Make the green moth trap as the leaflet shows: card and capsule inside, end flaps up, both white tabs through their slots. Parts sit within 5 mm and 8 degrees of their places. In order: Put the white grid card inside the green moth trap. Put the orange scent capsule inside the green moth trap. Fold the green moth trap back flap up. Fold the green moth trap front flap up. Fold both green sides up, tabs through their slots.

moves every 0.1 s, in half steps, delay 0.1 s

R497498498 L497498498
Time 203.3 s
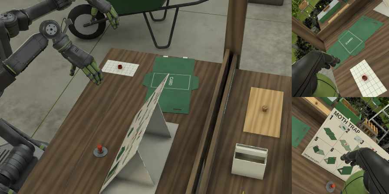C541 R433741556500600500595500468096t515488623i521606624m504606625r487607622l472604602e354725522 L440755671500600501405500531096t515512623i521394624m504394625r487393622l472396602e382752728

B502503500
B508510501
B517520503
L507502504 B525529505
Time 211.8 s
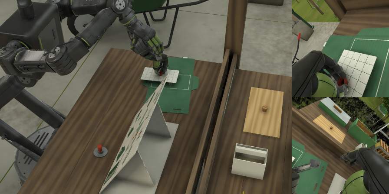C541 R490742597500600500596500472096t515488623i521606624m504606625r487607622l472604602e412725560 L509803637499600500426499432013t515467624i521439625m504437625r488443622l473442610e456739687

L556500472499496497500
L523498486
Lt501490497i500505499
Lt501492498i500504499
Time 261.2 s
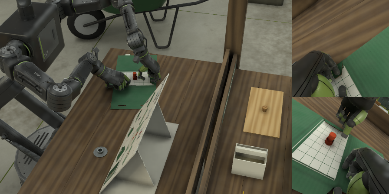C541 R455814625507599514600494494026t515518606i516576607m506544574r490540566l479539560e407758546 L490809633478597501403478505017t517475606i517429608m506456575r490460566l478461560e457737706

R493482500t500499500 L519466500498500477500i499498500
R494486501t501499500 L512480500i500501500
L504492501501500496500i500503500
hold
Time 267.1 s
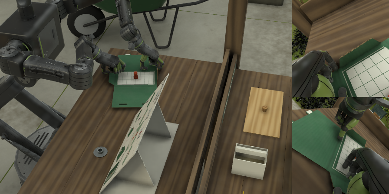C541 R450811649512599500599488496027t516518606i516576607m506544574r490540566l479539560e424756574 L494814658498599486400498503024t517477606i516420608m506456567r490459559l478459554e452741736

Rt500502497
hold
Rt500501498
hold
L489514498
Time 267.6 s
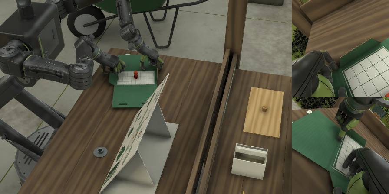C541 R450811649512599500599488496028t516517606i516576607m506544574r490540566l479539560e424756574 L494814658498599486400499503024t516477606i516419608m506456567r490459559l478459554e452741736

L489516498500500500500
L488518500
Rt500500499 L488518500503500499500
Rt500498501
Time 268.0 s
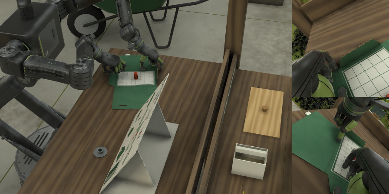C541 R451811649513599500599487496025t516520605i516576607m506544574r490540566l479539560e424756574 L494814658499599485400500503025t516478605i516420608m506456567r490459559l478459554e452741736

L490518501
R496502499t500498501 L493516500
R494506498 L496514499501502503500
R488506500500498500500 L498512499
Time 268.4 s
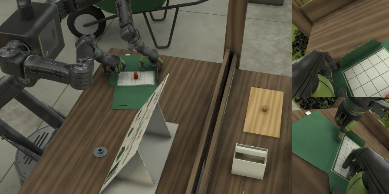C541 R451811649513599500599487496027t516518607i516576607m506544574r490540566l479539560e424756574 L494814658498599486400499503025t516478606i516421608m506456567r490459559l478459554e452741736

R486504500 L503510499501500506500m500500501r500500501
R484504499 L504508498i500503500
R485502497 L506508499
R489502498 Lt500499500m500500501l501501501
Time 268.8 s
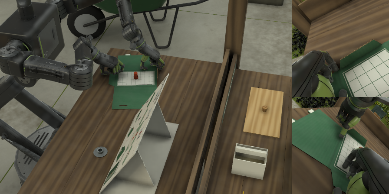C541 R447812649513599500599487497028t516517607i516576607m506544574r490540566l479539560e424757575 L495815658496599486400496503026t516481606i516424607m506456567r490459560l478459554e452741735

R496504499 L503508499i500501500m500500502r500500501
R498506499 Lt500502500i500499500m500500506r499500504l500500503
R500508500 Lt499503501i500499500l500500503
Lt500503501m500500504l500500503
